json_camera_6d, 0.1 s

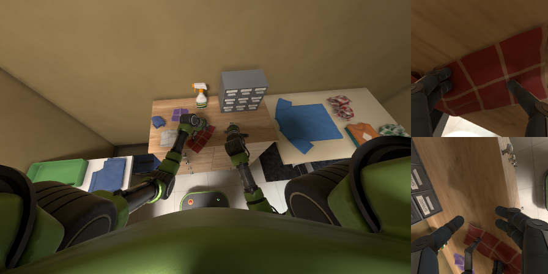R 151 -20 850, 4 2 100, -9 100 -1, 50, tips 0 -34 146, 12 33 147, -12 33 147. L -33 -25 953, -1 45 89, 82 -51 26, 90, tips 0 54 145, 12 -53 147, -12 -53 147. Base. Camera 1015, 0 -46 -89
{"right": {"position": [0.151, -0.020, 0.850], "rotation": [0.995, 0.094, -0.045, -0.094, 0.995, -0.014], "gripper": 0.050, "thumb": [0.000, -0.034, 0.146], "index": [0.012, 0.033, 0.147], "middle": [-0.012, 0.033, 0.147]}, "left": {"position": [-0.033, -0.025, 0.953], "rotation": [-0.575, -0.731, 0.366, 0.818, -0.511, 0.264], "gripper": 0.090, "thumb": [0.000, 0.054, 0.145], "index": [0.012, -0.053, 0.147], "middle": [-0.012, -0.053, 0.147]}, "base": [0.000, 0.000, 0.000]}

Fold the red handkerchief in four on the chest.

{"right": {"position": [0.151, -0.020, 0.850], "rotation": [0.995, 0.094, -0.045, -0.094, 0.995, -0.014], "gripper": 0.050, "thumb": [0.000, -0.034, 0.146], "index": [0.012, 0.033, 0.147], "middle": [-0.012, 0.033, 0.147]}, "left": {"position": [-0.035, -0.018, 0.952], "rotation": [-0.696, -0.640, 0.326, 0.718, -0.621, 0.314], "gripper": 0.089, "thumb": [0.000, 0.054, 0.146], "index": [0.012, -0.053, 0.147], "middle": [-0.012, -0.052, 0.147]}, "base": [0.000, 0.000, 0.000]}
